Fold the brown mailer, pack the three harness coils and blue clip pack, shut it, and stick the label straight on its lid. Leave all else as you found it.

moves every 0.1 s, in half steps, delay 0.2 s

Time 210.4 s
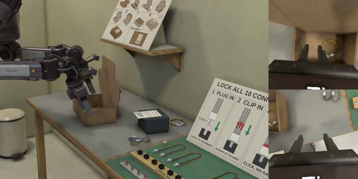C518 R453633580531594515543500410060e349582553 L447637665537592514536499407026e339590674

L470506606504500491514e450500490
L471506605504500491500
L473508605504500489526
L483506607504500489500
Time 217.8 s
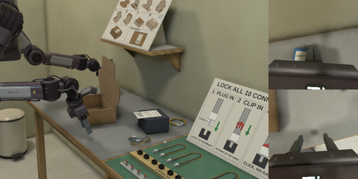C518 R452653580531594515543500410060e349604554 L477659752567571524533501406000e367598693

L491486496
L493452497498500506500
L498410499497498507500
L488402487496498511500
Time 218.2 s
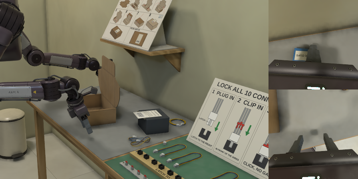C518 R453653581531594515543500410060e349604554 L476655752565572523534500406000e365599692

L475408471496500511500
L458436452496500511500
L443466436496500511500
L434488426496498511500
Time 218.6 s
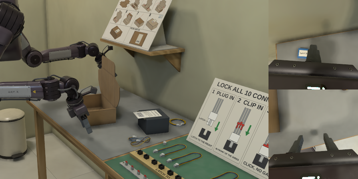C518 R452653580531594515543500410060e349604554 L471636746559578522535500406000e362602689

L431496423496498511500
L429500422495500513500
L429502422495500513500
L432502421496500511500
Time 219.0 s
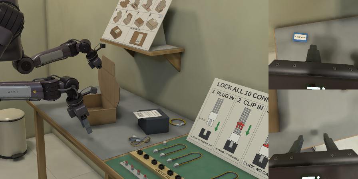C518 R452653580531594515543500410060e349604554 L456635730551584520535500406000e353609677

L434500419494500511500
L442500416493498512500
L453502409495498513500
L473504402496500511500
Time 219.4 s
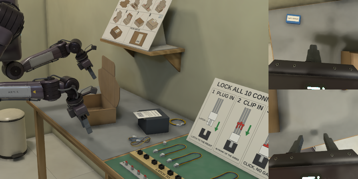C518 R452653580531594515543500410060e349604554 L442635712544588517536500407000e344612664

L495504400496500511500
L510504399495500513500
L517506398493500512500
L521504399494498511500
